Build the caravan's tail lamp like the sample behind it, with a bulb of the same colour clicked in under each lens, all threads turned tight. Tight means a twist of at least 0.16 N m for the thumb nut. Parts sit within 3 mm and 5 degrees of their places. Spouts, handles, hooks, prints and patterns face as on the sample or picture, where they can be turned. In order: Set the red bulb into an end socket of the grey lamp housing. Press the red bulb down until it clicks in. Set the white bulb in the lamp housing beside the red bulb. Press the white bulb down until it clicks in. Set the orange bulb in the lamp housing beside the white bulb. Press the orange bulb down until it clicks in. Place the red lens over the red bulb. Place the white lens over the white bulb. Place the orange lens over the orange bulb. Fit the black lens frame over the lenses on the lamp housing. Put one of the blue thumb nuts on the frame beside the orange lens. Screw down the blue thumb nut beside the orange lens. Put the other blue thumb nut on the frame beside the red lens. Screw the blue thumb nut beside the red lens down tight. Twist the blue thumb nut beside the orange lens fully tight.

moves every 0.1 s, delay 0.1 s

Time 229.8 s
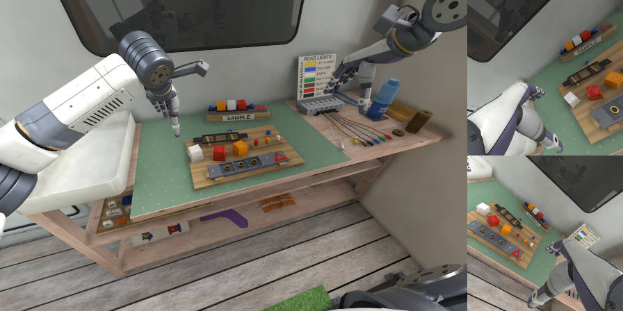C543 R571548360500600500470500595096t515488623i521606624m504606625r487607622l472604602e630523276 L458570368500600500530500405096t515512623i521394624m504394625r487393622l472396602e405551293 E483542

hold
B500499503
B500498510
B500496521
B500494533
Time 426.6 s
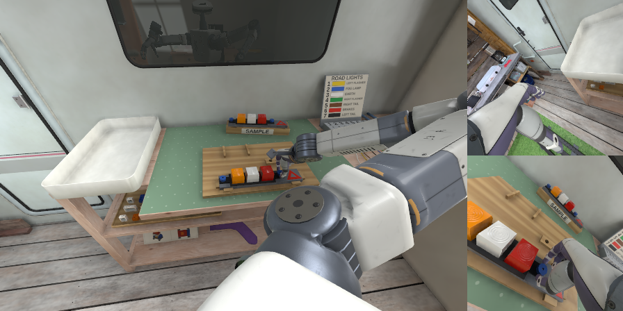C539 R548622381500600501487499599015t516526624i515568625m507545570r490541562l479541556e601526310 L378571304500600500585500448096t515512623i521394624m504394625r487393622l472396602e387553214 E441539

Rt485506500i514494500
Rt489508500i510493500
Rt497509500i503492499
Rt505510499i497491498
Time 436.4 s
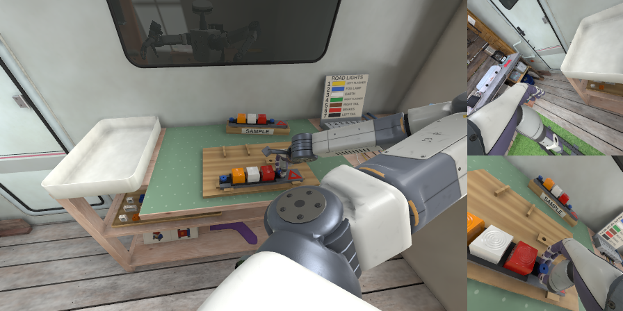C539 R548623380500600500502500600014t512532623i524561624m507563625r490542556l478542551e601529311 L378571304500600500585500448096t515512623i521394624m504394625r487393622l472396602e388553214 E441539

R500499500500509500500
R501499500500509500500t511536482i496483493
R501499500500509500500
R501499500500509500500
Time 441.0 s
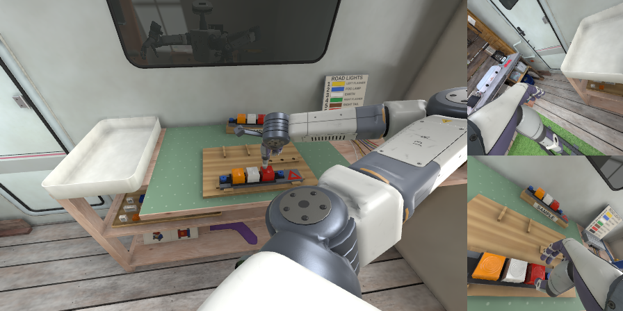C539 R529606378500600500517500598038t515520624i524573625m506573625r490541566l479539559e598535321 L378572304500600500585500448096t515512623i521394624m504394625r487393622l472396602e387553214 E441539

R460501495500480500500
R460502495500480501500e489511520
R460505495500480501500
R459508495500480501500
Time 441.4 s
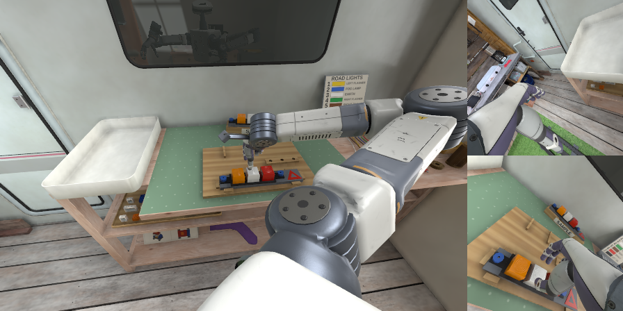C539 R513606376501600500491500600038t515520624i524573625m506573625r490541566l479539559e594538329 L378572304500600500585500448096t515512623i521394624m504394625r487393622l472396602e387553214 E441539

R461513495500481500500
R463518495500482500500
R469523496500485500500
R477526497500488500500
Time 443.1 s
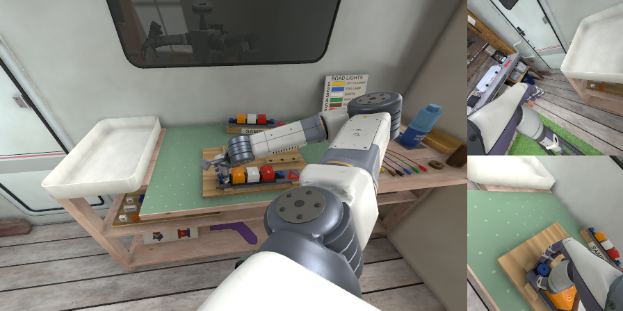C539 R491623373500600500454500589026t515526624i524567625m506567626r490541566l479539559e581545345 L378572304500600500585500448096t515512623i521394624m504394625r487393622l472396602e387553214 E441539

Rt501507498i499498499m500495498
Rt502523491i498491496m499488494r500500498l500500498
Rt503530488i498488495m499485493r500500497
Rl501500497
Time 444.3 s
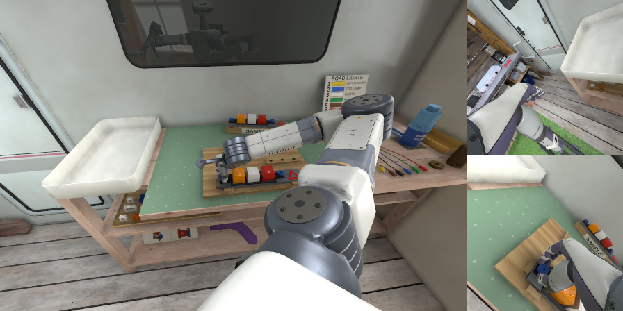C539 R491623373500600500468500595015t514531624i524560625m507563626r490541558l479540553e579547347 L378572304500600500585500448096t515512623i521394624m504394625r487393622l472396602e388553214 E441539

R501500500500509500500t506536483i497485494m498479490l500501499
R501500500500510499500t507538481i497484493m499478489r499501499l500501499
R501499500500509499500
R501499500500506500500t508537482i497486494r500501499l500501499
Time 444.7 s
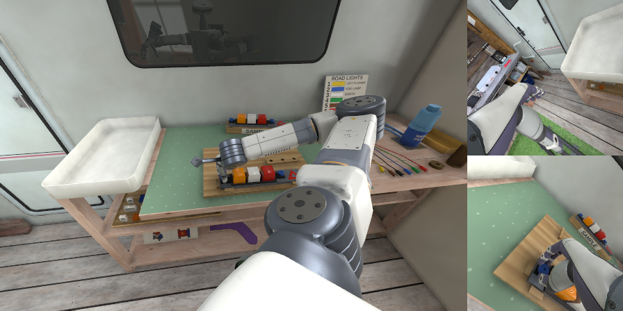C539 R491623373500600500480500598014t513531624i525558624m509564626r490542557l478541551e577549349 L378572304500600500585500448096t515512623i521394624m504394625r487393622l472396602e387553214 E441539

R500499500500504500500t507533485i496489496m495481491r500501499
R500499500500503500500t507526490i497493497m495484493r500501499
R500500500500503500500t507522492i497495498m496486494
R501500500500503500500t508523491i498493497m498483492
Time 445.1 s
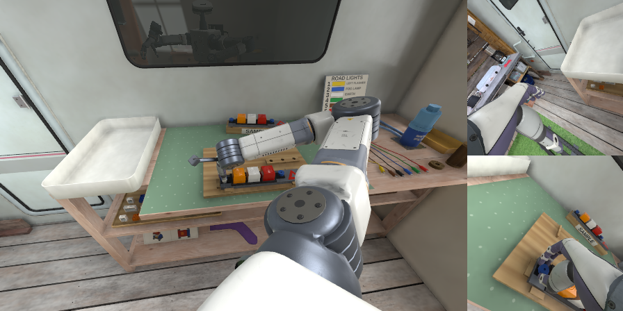C539 R491623373500600500485500599015t512531624i524559624m507564626r490543556l478542551e575550350 L378572304500600500585500448096t515512623i521394624m504394625r487393622l472396602e388553214 E441539

R501500500500503500500t509526490i498492497
R501499500500504500500t509531487i497488496m499480491
R500499500500504500500t509535483i497486494m499478489
R500499500500503500500t509536482i497485493m498477488
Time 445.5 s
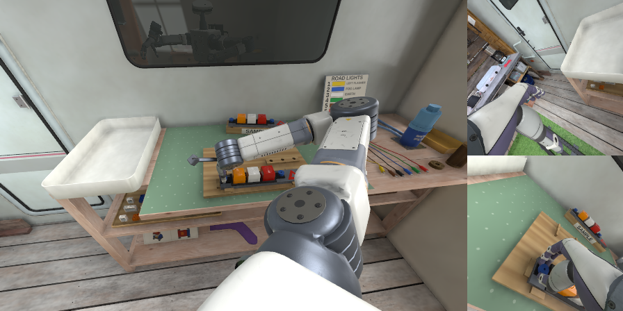C539 R491623373500600500489500599015t514532624i524560625m507564626r490543556l478542551e574550350 L378572304500600500585500448096t515512623i521394624m504394625r487393622l472396602e388553214 E441539

R500500500500503500500t509537482i497484493m496476488
R500499499500503500500t508535485i496486495m494477490
R500499499500505500500m496477489
R501499500500507500500t508534484m502479490
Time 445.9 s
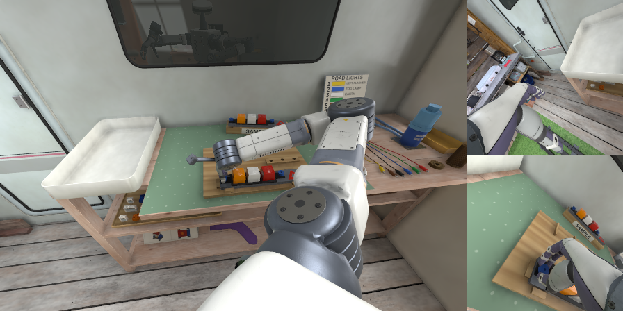C539 R491623373500600500493500600012t515532624i524559625m500561625r490543556l478542551e573551351 L378572304500600500585500448096t515512623i521394624m504394625r487393622l472396602e388553214 E441539

R501499500500507500500t507531486i497485494m506484493
R500500500500506500500t506529488i498486495m505485493
R499500500500504500500t505527489i497486495
R499500500500504500500t504524491i497487495m501485493
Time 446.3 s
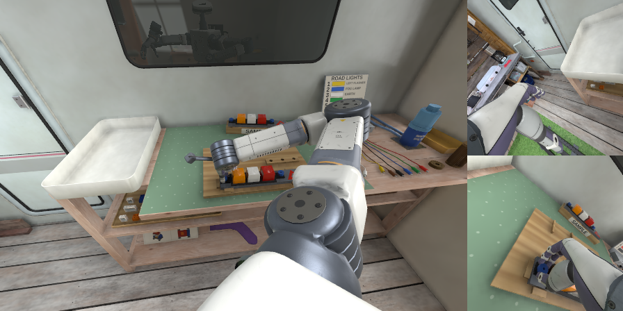C539 R491623373500600501501499600014t516532624i525561625m504562626r490543556l478542551e572552352 L378572304500600500585500448096t515512623i521394624m504394625r487393622l472396602e387553214 E441539

R499500500499503500500t504521492i497489496m502486493
R500500500499503500500t504520493i497490496m502487494
R500500500500504500500t504519494
R500500499500507500500t504522493
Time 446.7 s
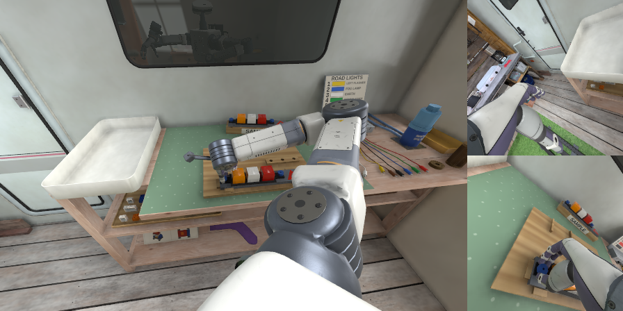C539 R491623373500600500505500600015t515531624i524561625m506562626r490543556l478542551e571552353 L378572304500600500585500448096t515512623i521394624m504394625r487393622l472396602e387553214 E441539

R499500499500509500500t505526490i498488496m499485493
R500500500500509500500t505528489m499484492
R500500500500509500500t506529489i497487496
R500500500500509500500t507529488i496487495m500483492
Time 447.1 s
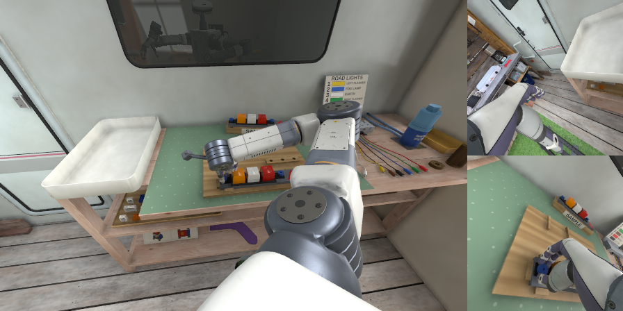C539 R491623373500600500515500599015t514531624i525560625m505562626r490543556l478542551e568554354 L378572304500600500585500448096t515512623i521394624m504394625r487393622l472396602e387553214 E441539

R500500500500508500500
Rt508528489i497488495m500483492
Rt509527490
hold
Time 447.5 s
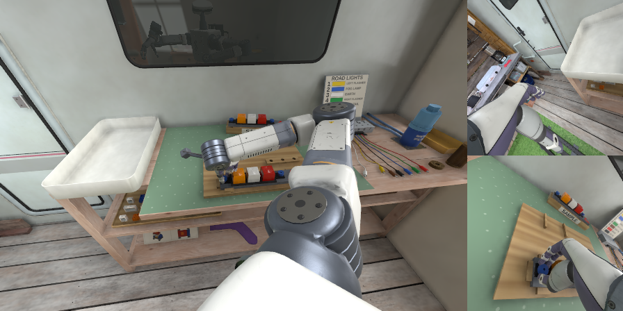C539 R491623373500600501524499597015t512531624i524559625m505562626r490543556l478542551e566555355 L378572304500600500585500448096t515512623i521394624m504394625r487393622l472396602e388553214 E441539

Rt510526490i498490496m501485493
Rt508519494i498492498m501488495
R500499500t502507498i499497499m500496498
Rt499499500i500501500m499501500
R500499500t500497500i500503500m499502500
Rt501495500i500505500m499504500
R500496500t503484500i501518500m500516499r500498504l500498503
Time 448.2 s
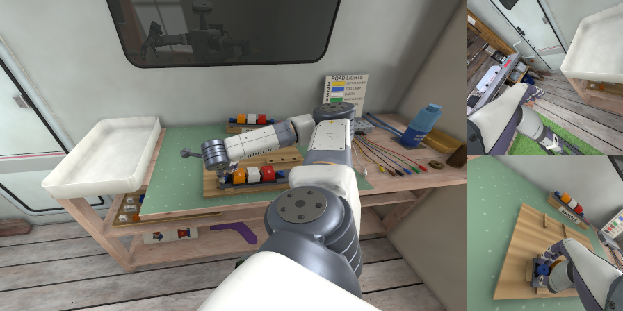C539 R491622373500600500524500597019t511529624i524561625m505564626r490543556l478542551e566555355 L378572304500600500585500448096t515512623i521394624m504394625r487393622l472396602e387553214 E441539

R500493500t503480500i500522500m501520499r500499504l500499503
R500487500t502486500m502515499r500498507l501498506
R500481500t501494500i499507500l501499504
R500473499m501501500r500500504l500500503
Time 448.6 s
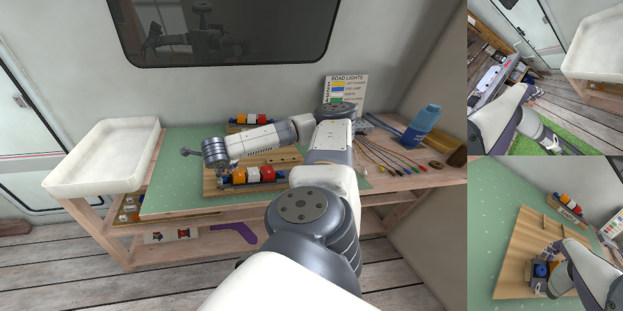C539 R491621373500600500524500597054t514512625i525581625m505581626r490541559l478541553e566555355 L378572304500600500585500448096t515512623i521394624m504394625r487393622l472396602e387553214 E441539

R501468498500498500500r500500502l500500502
R501464495500495500500r500500502
R501463491500491500500
R502464487500487500500r500500501l501500501
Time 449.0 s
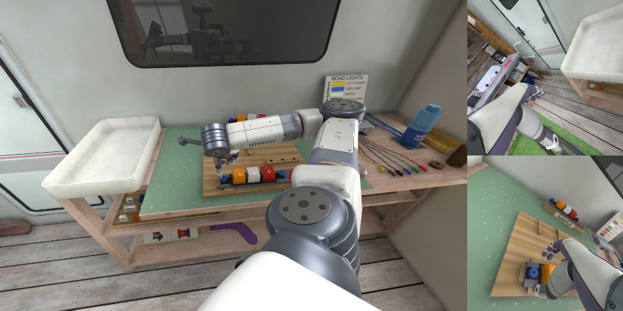C539 R491608372500600501521500598060t514509625i524584625m506584625r490541565l478540558e569553354 L378572304500600500585500448096t515512623i521394624m504394625r487393622l472396602e387553214 E441539

R502467484500484500500r500500501
R502471482500483500500l500499501e516498490
R502476483500484500500e514499489
R502483486499487500500
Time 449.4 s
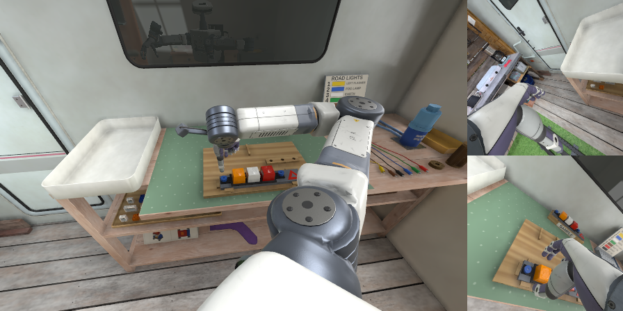C539 R492595367500600501502499600060t514509625i524584625m506584625r490540566l479539559e575550350 L378572304500600500585500448096t515512623i521394624m504394625r487393622l472396602e387553214 E441539

R502489490499490499500
R500494494
R500496497500497500500
hold
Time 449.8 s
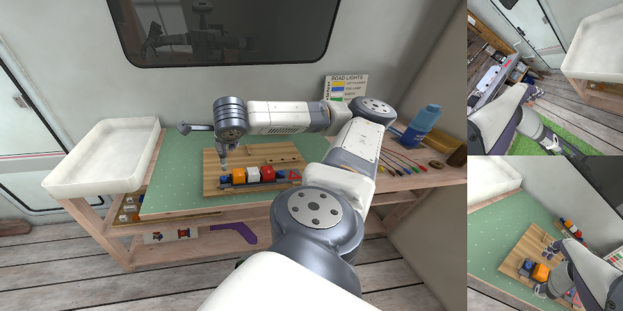C539 R492590362500600500488500599060t514509625i524584625m506584625r490540566l478539560e578550347 L378571304500600500585500448096t515512623i521394624m504394625r487393622l472396602e387553214 E441539

hold
hold
R500502501t501511500i500489500m500489500
R499504502500499500500t501510500i500495500m500495500r500500499l501500499
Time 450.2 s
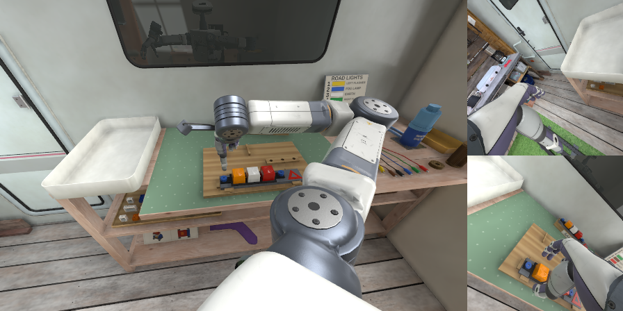C539 R493590362500600500487500599059t514510625i524584625m506584625r490540566l478539560e579549347 L378571304500600500585500448096t515512623i521394624m504394625r487393622l472396602e387553214 E441539

R499508503500497500500t500503500i500497500m500497500r500499500l501500500
R500511504500496500500t500503500i500496500m500496500r500500501
R500516506500495500500t500510498i499493499m500494498r500500499
R500520508500493500500t502526493i499486497m500487496r500500497l500501498
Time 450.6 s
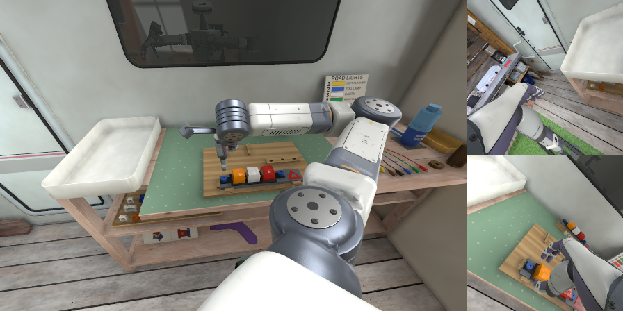C539 R492593363500600500483500599043t515518625i524576626m506576625r490540566l479539559e580549346 L378571304500600500585500448096t515512623i521394624m504394625r487393622l472396602e387553214 E441539

R499525510500491500500t500505499i500497499m500497499r500500499l500501500
R499529511500490500500t499492502i501503501m500502502r500500501l500500501
R499533513500489500500
R499536514500488501500i500503501
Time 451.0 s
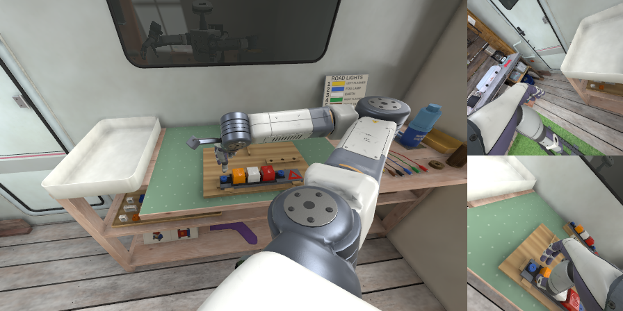C539 R492603367501600500472500596031t515525624i524571625m506572625r490540565l479539559e582548344 L378571304500600500585500448096t515512623i521394624m504394625r487393622l472396602e387553214 E441539

R499537513500488501500
R499534511500490501500
R499527508501492500500
R499520505501495500500
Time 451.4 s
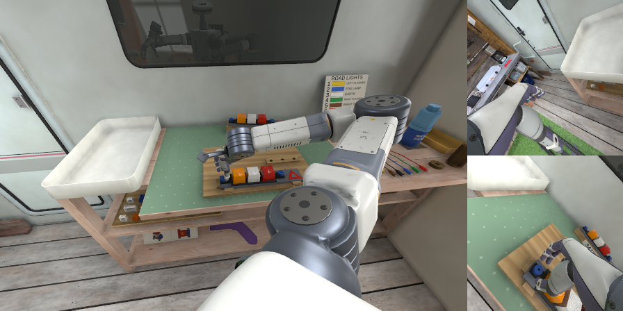C539 R491616372500600500458500591037t515521624i524573625m506573625r490540566l479539560e583546343 L378571304500600500585500448096t515512623i521394624m504394625r487393622l472396602e387553214 E441539

R500514503500497500500
R500511502
R500507501500499500500
R499504500
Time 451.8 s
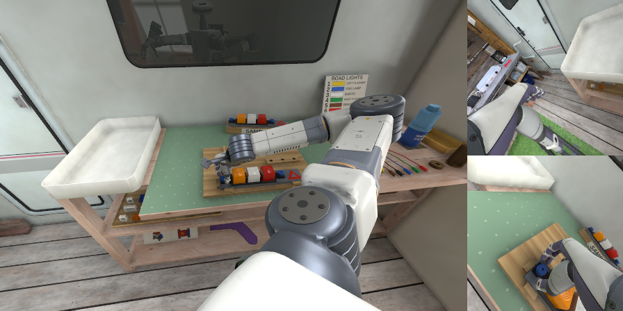C539 R491622373500600500454500589037t515521624i524573625m506573625r490540566l479539560e582546344 L378571304500600500585500448096t515512623i521394624m504394625r487393622l472396602e387553214 E441539

hold
hold
hold
Rt500513500i500488500m500488500
hold
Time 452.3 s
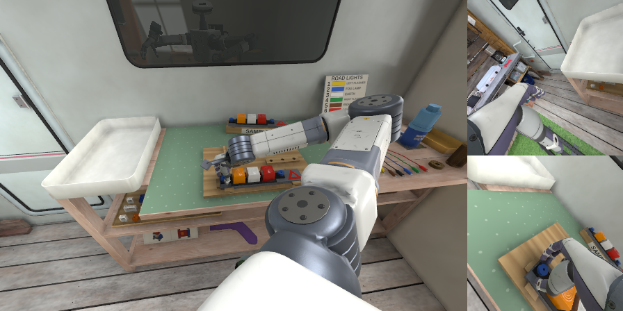C539 R491622373500600500454500589036t515521625i524573625m506572625r490540566l479539560e582546344 L378571304500600500585500448096t515512623i521394624m504394625r487393622l472396602e387553214 E441539

Rt500509500m500491500
Rt502512496i499496498m500495497r500500499l500500499
Rt504529488i498489495m499488493r500500497l500500497
Rt506542478i497482492m499480489l501500497
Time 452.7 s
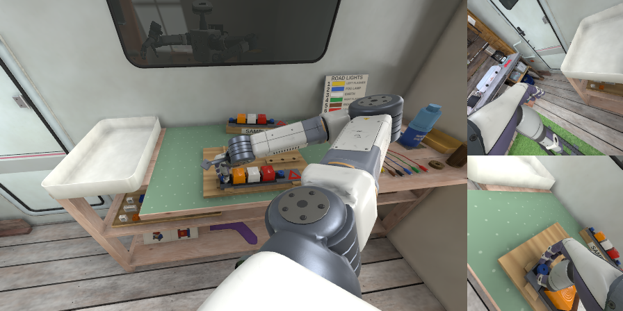C539 R491622373500600500454500589017t515531624i523562625m506564626r490540565l479539559e582546344 L378571304500600500585500448096t515512623i521394624m504394625r487393622l472396602e387553214 E441539

R500500500500502500500t505537481i497482493m499481490r500500497
R500499500500505500500t503529487i498486495m499485493r500500497l501501497
R500499500500508500500t502527488i498487495
R500499501500509500500r500500497l500500498
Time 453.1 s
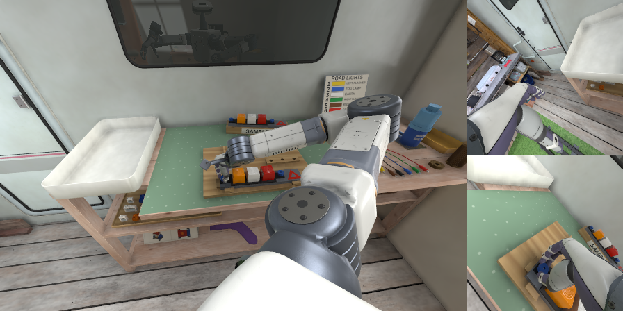C539 R491623373500600500457500591015t515533624i523562625m505564625r490540561l479540555e581547345 L378571304500600500585500448096t515512623i521394624m504394625r487393622l472396602e387553214 E441539

R501499501500509500500t504529487i498486495m500484493r500500497l500500498
R501499501500509500500t506533484i498485494m500482492l500500498
R500499501500509500500t507537481i497483493m500480490r500501498l500501498
R500500501500509500500t508539479i497482492m500479489
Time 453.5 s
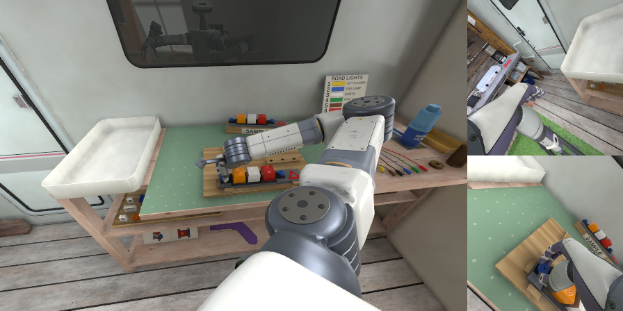C539 R491623373500600500469500595015t513533624i524561624m505564625r491540558l479540553e579548346 L378571304500600500585500448096t515512623i521394624m504394625r487393622l472396602e387553214 E441539

R500499500500509500500i497483493l500501499
R500499500500509500500r499501499l500501499
R500499500500509500500
R500500500500509500500
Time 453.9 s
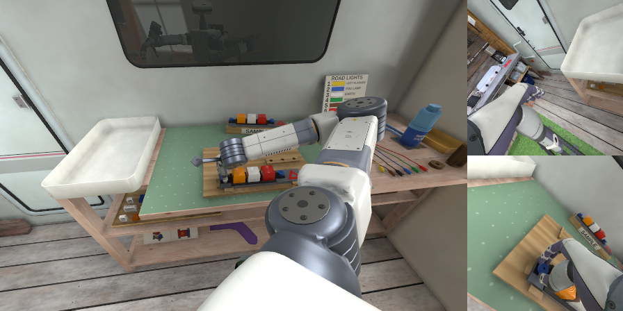C539 R491622373500600500479500598015t512533623i525560624m509565625r490541557l478541552e577549348 L378571304500600500585500448096t515512623i521394624m504394625r487393622l472396602e387553214 E441539

R500500500500509500500t511539479m496478489r500502499
R500500500500509500500
R501499500500510500500
R501499500500510499500t514539478m495477488
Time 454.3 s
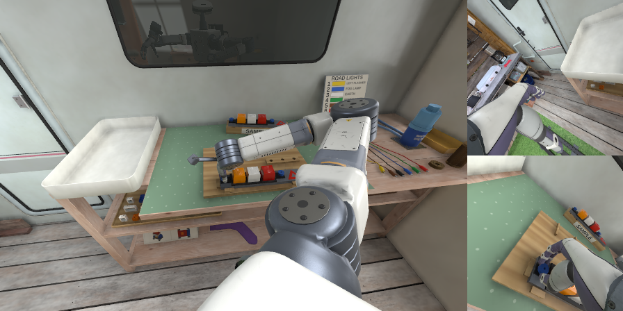C539 R491623373499600500492500600014t510533623i525560624m510565625r490543556l478542551e575551350 L378571304500600500585500448096t515512623i521394624m504394625r487393622l472396602e387553214 E441539

R501499500500510499500
R501500500500509500500
R501500500500508500500t516539478m493475487
R501500500500506500500
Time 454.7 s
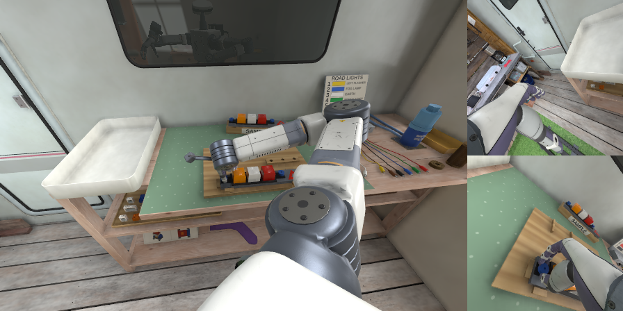C539 R491622373500600500502500600014t509534623i525560624m512566625r490543556l478542551e572552352 L378572304500600500585500448096t515512623i521394624m504394625r487393622l472396602e388553214 E441539

R501499500500505500500t518538478
R500499500500504500500m499476488
hold
R500500500500500500500
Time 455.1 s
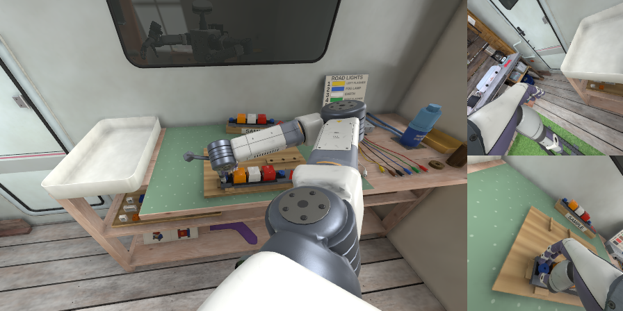C539 R491623373500600501509499600014t511533623i525560624m508565625r490543556l478542551e570553353 L378571304500600500585500448096t515512623i521394624m504394625r487393622l472396602e387553214 E441539

hold
Rt516540478m495476487
hold
hold
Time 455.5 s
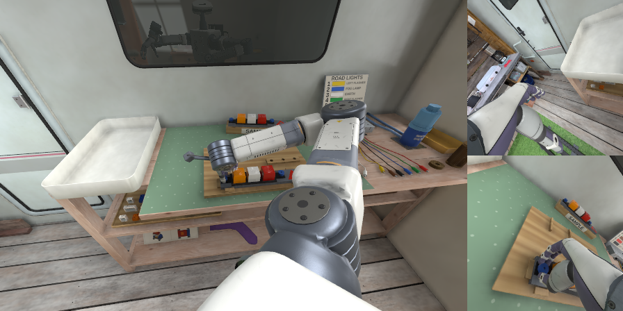C539 R491623373500600501508499600014t513533623i525561624m504564624r490543556l478542551e570553353 L378571304500600500585500448096t515512623i521394624m504394625r487393622l472396602e387553214 E441539

R500499500t513534482i496485494m503483492
R500498500t505515495i498493498m503495498
Rt498499500i500499500m501503501
Rt498497500i500500499m500504500
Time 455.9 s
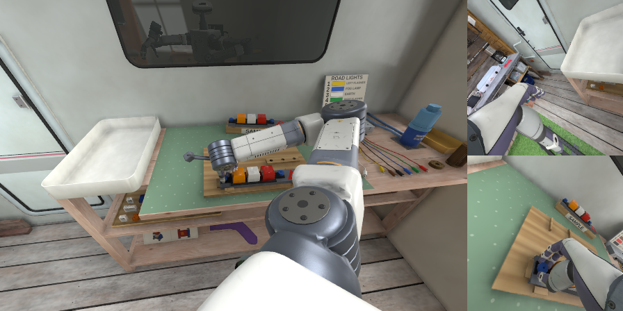C539 R491623373500600501508499600014t515533623i525563625m503563624r490543556l478542551e570553353 L378571304500600500585500448096t515512623i521394624m504394625r487393622l472396602e387553214 E441539

Rt499495500i500503499m500505500
Rt501483500i499514500m500516500r500498504l500499501
R500497499t501477501i500525501m502523501r500499504l501498505
R500493499t501483501i499517501m503514501r500498507l500499504
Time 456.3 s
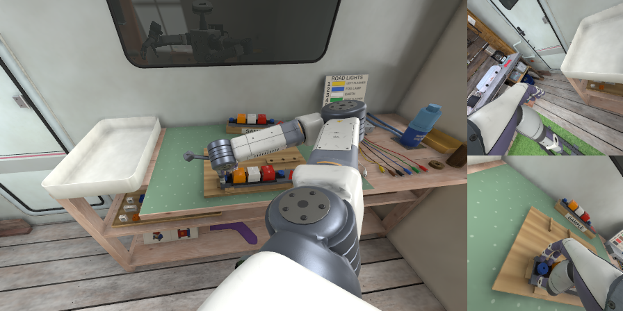C539 R491622373500600501509499600028t513526624i525568624m502570624r490542557l478541551e570553353 L378571304500600500585500448096t515512623i521394624m504394625r487393622l472396602e387553214 E441539

R500487500t501492500i499507500l500499503
R500481500m502499500r500501503l500500502
R500472500500499500500r500500502
R501466498r500500502l500500502
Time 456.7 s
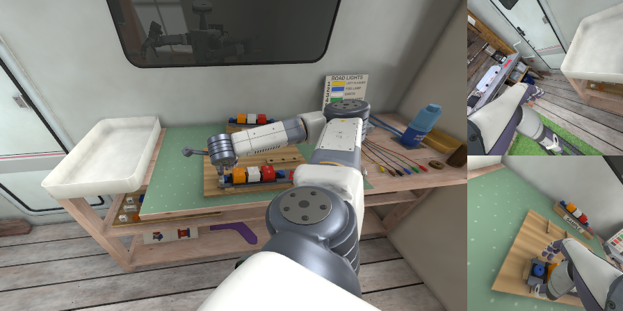C539 R491617373500600501509499600060t515509624i524585625m506584625r490541563l478540556e571552353 L378571304500600500585500448096t515512623i521394624m504394625r487393622l472396602e387553214 E441539

R502459493500496500500
R502457487500493500500r500499501l500500502
R502457481500490500500
R502462478499488500500l501500501
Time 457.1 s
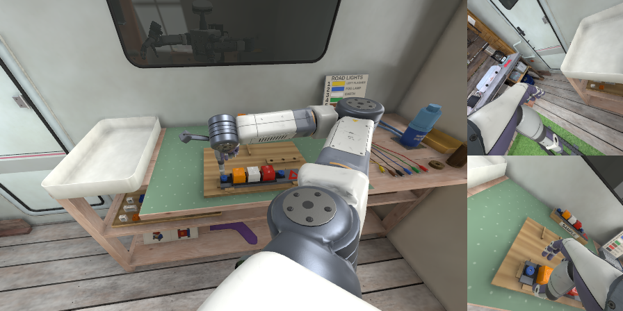C539 R492601370500600501503499600060t515509624i524585625m506584625r490540565l478540559e575550350 L378571304500600500585500448096t515512623i521394624m504394625r487393622l472396602e387553214 E441539

R502470480499489499500
R502479484499491499500
R501489491500495500500
R501495495
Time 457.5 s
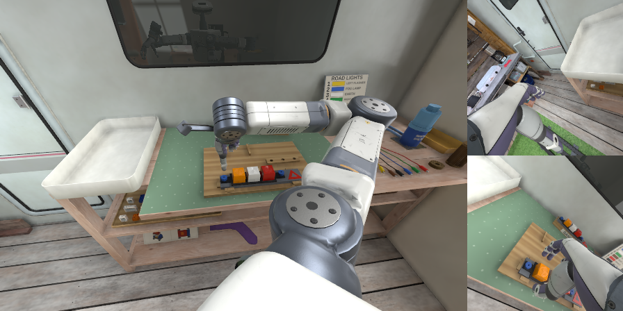C539 R493590363500600500489500599060t515509624i524585625m506584625r490540566l479540559e578549348 L378571304500600500585500448096t515512623i521394624m504394625r487393622l472396602e387553214 E441539

hold
hold
hold
hold
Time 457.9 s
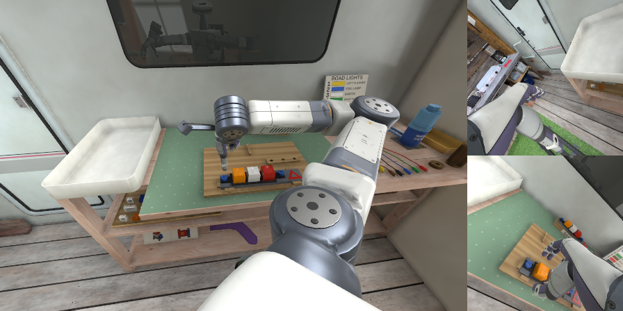C539 R493590362500600500488500599060t515509624i524585625m506584625r490540566l479540559e579549347 L378571304500600500585500448096t515512623i521394624m504394625r487393622l472396602e387553214 E441539

hold
hold
hold
hold
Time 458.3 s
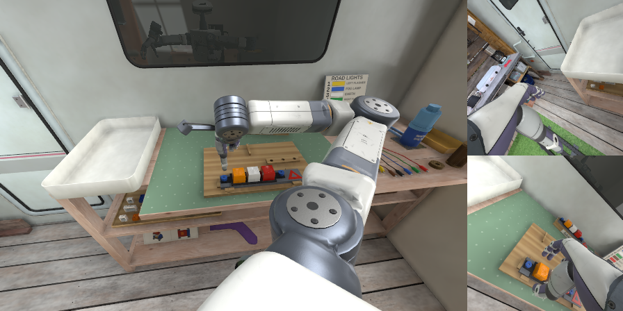C539 R493590362500600500488500599060t515509624i524585625m506584625r490540566l479540559e579549347 L378571304500600500585500448096t515512623i521394624m504394625r487393622l472396602e387553214 E441539

hold
hold
hold
hold
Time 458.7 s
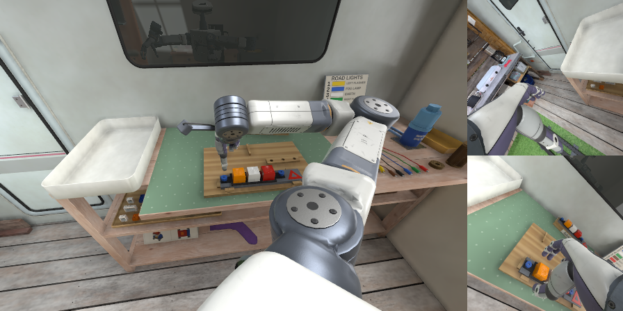C539 R493590362500600500488500599060t515509624i524585625m506584625r490540566l479540559e579549347 L378571304500600500585500448096t515512623i521394624m504394625r487393622l472396602e387553214 E441539

done
